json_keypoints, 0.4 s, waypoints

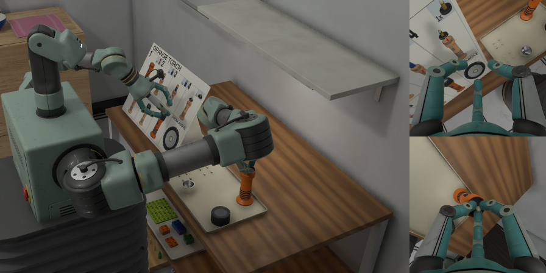R 570 -40 143, 49 -7 -87, 37 -88 28, 9, tips 0 -11 147, 10 6 146, -12 7 147. L 446 290 195, 61 -27 -75, -18 -96 21, 43, tips 0 30 147, 26 -15 146, -26 -15 147. Base. Camera -176 -1074 1079, 42 72 -55, 88 -48 3
{"right": {"points": [511.4, -32.0, 247.4, 565.0, -27.8, 139.2, 575.6, -53.1, 147.2], "thumb": [0.0, -11.0, 146.8], "index": [10.4, 6.2, 146.3], "middle": [-11.6, 7.3, 147.3]}, "left": {"points": [373.5, 322.8, 284.6, 440.5, 259.5, 201.5, 451.8, 320.4, 188.4], "thumb": [0.0, 29.7, 146.7], "index": [25.5, -15.2, 146.3], "middle": [-25.8, -14.8, 146.7]}, "base": [0.0, 0.0, 0.000]}

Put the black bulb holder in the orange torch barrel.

{"right": {"points": [510.6, -30.3, 255.3, 562.3, -21.8, 145.6, 576.5, -55.6, 156.4], "thumb": [0.0, -15.5, 147.1], "index": [13.7, 8.6, 146.6], "middle": [-17.0, 10.2, 147.6]}, "left": {"points": [373.5, 323.0, 284.5, 440.5, 259.5, 201.5, 451.9, 320.6, 188.3], "thumb": [0.0, 29.0, 146.7], "index": [25.3, -14.6, 146.2], "middle": [-26.0, -15.6, 146.5]}, "base": [0.2, 0.0, 0.000]}
